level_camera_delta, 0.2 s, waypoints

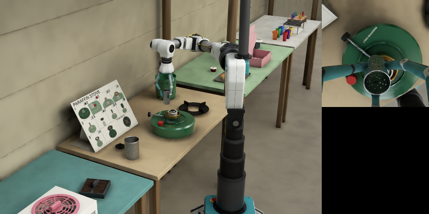R 24 1074 2555, -1 100 0, 100 1 -8, 34, tips 0 -21 199, 21 12 199, -21 13 199. Base. Camera 1288, 0 41 91, 100 1 0

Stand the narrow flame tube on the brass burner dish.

R530510476500500499486t500510497i485493495m514492495 B500500500
